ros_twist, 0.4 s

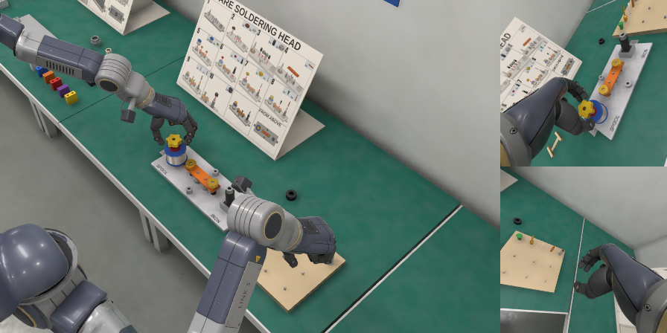R 481 -393 191, 0 1 -100, 97 -25 0, 29, tips 15 24 125, 24 69 125, 6 69 125, -10 40 66, -21 39 59. L 547 103 89, -1 1 -100, -81 58 1, 47, tips 15 -16 124, 24 -77 125, 6 -78 126, -10 -40 66, -21 -40 60. Base. Camera 10 -756 1097, 45 49 -74, 73 -68 0

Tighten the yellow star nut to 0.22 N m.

right_twist: {linear: {x: 0.000, y: 0.000, z: 0.000}, angular: {x: 0.00, y: 0.00, z: 0.00}}
right_gripper: {position: 0.030}
right_thumb: {thumb_x: 0.000, thumb_y: 0.000, thumb_z: 0.000}
right_index: {index_x: 0.000, index_y: 0.000, index_z: 0.000}
right_middle: {middle_x: 0.000, middle_y: 0.000, middle_z: 0.000}
right_ring: {ring_x: 0.000, ring_y: 0.000, ring_z: 0.000}
right_little: {little_x: 0.000, little_y: 0.000, little_z: 0.000}
left_twist: {linear: {x: 0.003, y: 0.002, z: 0.000}, angular: {x: -0.01, y: -0.01, z: 1.40}}
left_gripper: {position: 0.047}
left_thumb: {thumb_x: 0.000, thumb_y: 0.000, thumb_z: 0.000}
left_index: {index_x: 0.000, index_y: 0.000, index_z: 0.000}
left_middle: {middle_x: 0.000, middle_y: 0.000, middle_z: 0.000}
left_ring: {ring_x: 0.000, ring_y: 0.000, ring_z: 0.000}
left_little: {little_x: 0.000, little_y: 0.000, little_z: 0.000}
cmd_vel: {linear: {x: 0.000, y: 0.000}, angular: {z: 0.000}}
